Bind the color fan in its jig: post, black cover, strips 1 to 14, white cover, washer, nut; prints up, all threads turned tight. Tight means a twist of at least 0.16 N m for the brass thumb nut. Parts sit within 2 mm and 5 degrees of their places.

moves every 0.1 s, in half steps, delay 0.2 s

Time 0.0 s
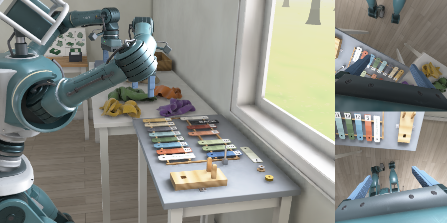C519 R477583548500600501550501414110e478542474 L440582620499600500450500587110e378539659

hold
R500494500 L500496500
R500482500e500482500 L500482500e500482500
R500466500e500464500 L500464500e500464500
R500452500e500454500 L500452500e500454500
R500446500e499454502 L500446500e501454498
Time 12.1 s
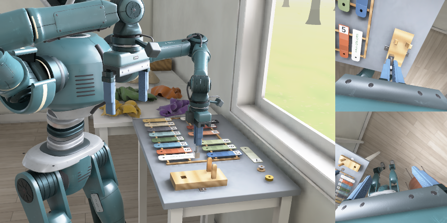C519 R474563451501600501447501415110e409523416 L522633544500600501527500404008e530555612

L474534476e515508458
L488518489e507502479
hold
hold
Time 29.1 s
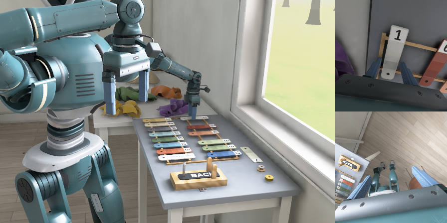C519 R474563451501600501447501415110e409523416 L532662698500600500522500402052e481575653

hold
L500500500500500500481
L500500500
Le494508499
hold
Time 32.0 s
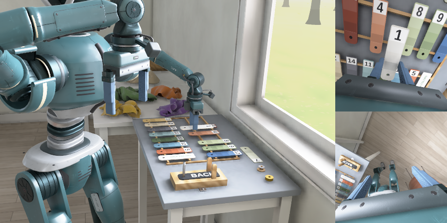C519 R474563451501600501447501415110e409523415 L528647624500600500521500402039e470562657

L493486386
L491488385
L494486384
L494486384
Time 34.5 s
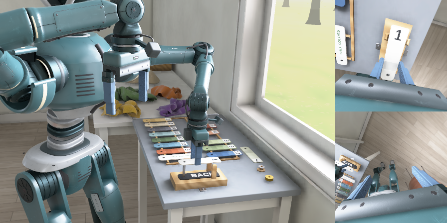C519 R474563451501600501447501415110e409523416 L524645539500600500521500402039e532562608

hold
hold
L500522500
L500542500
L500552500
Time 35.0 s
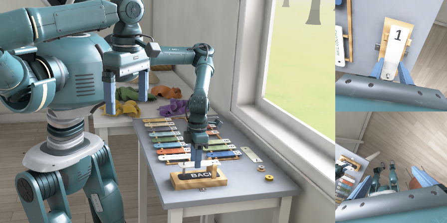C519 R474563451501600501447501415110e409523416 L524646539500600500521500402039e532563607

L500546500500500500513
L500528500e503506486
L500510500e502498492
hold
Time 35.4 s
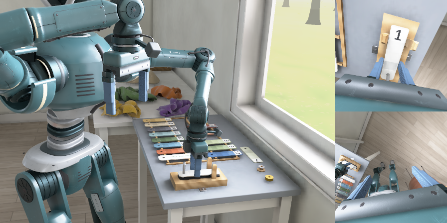C519 R474563451501600501447501415110e409523416 L524657539499600500521500402050e533567604

L500500500
hold
hold
L497482510
L493466524
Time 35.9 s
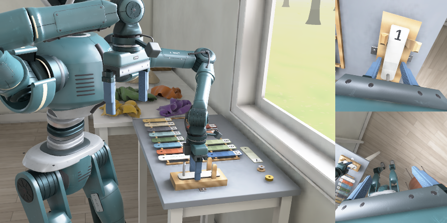C519 R474563451501600501447501415110e409523416 L524657539499600500521500402052e533566604

L485470558
L477486590
L470498610
L469502611
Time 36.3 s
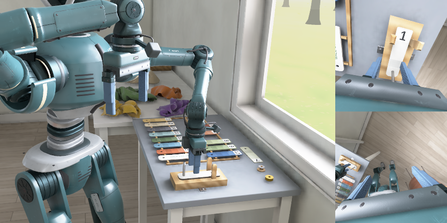C519 R474563451501600501447501415110e409523415 L522652547500600500521500402052e527564617

L469504611
L469504611
L471504612503500499500
L471504612
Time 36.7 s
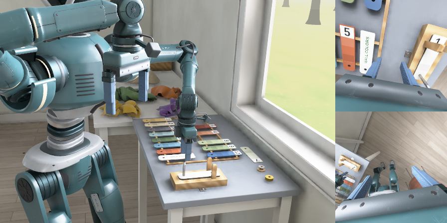C519 R474563451501600501447501415110e409523415 L515652571499600499521499402052e509563640

L470504610
L469504611
L471504612
L471504612
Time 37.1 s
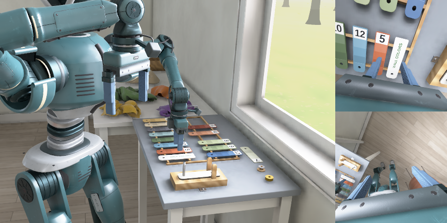C519 R474563451501600501447501415110e409523415 L508653594500600500521500402052e481558655

L469504611
L471504612
L472504611e427458495
L472504611e440464492
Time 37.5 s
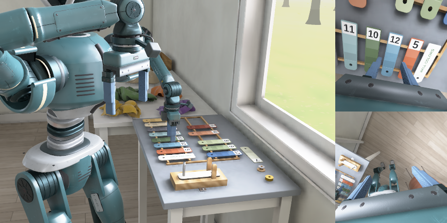C519 R474563451501600501447501415110e409523415 L502654617500600500522500402052e460548657

L470504610e455468491
L469504611e481462489
L470504610e496464491
L470506610e494480494
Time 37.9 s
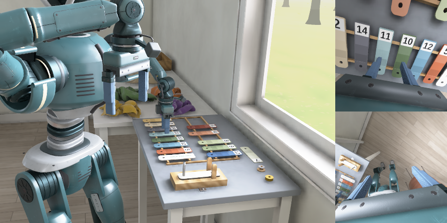C519 R474563451501600501447501415110e409523416 L496655641500600500522500402052e450540655

L470508610e492494498
L472510603503502499500e486512501
L480518576e488524505
L487526543
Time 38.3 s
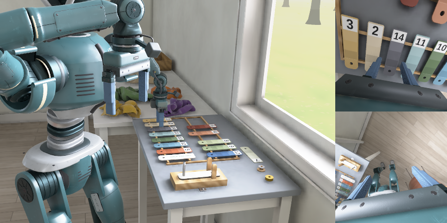C519 R474563451501600501447501415110e409523415 L489656664500600500522500402052e449539655

L495518518
L500506504
hold
hold
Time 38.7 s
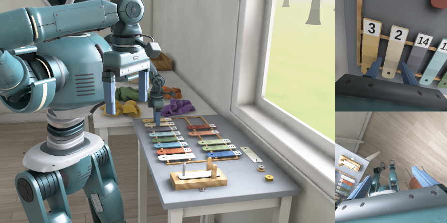C519 R474563451501600501447501415110e409523415 L487660672500600500521500402052e448543656

L499508497
L500514496497500501500
L501510498497498501481
L500504500500498500500
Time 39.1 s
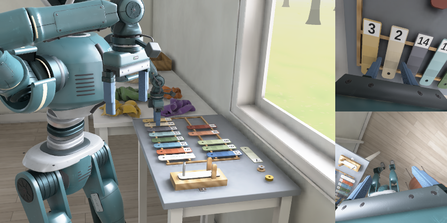C519 R474563451501600501447501415110e409523415 L487661672500600500521500402052e449544656

hold
hold
hold
L500500500500500500493
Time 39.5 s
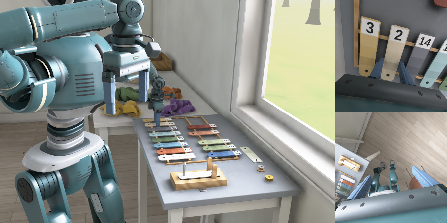C519 R474563451501600501447501415110e409523415 L487662672500600500522500402039e449544656

L500500500500500500504
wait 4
L502484492
L506468478
L512466447
L522474416e526458491
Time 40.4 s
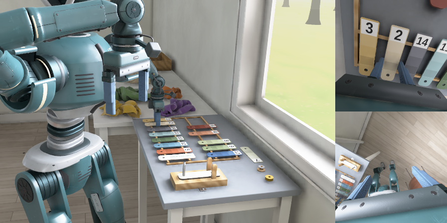C519 R474563451501600501447501415110e409523416 L487659670500600500522500402039e449541655

L529480399e536466493
L528484397e535476495
L528486394e533490498
L529486395e524504502
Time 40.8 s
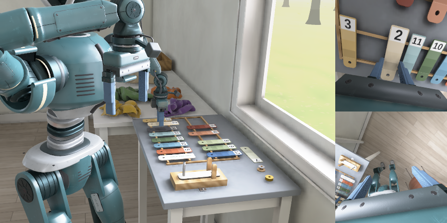C519 R474563451501600501447501415110e409523416 L493654651500600500522501402039e456533654

L528486397e522516506
L528486397e523526508
L527484396
L528484394
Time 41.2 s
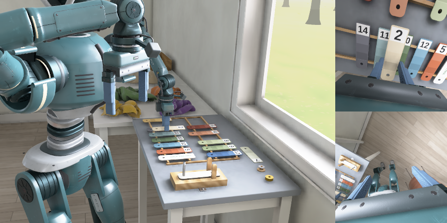C519 R474563451501600501447501415110e409523416 L499650629500600501522501402039e461536655

L529486395
L528486397497500501500
L528486397
L528484394
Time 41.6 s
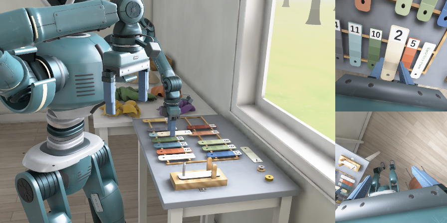C519 R474563451501600501447501415110e409523416 L505647607500600500521500402039e473545655

L528484394
L527484396
L527486396
L529486395
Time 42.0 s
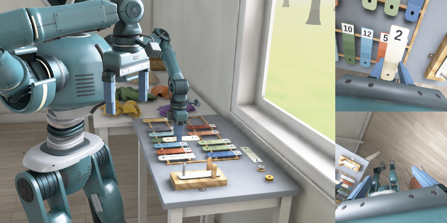C519 R474563451501600501447501415110e409523416 L511644585500600500521500402039e494557650

L529484395
L527484396e588534417
L527486396e583524406
L527490398
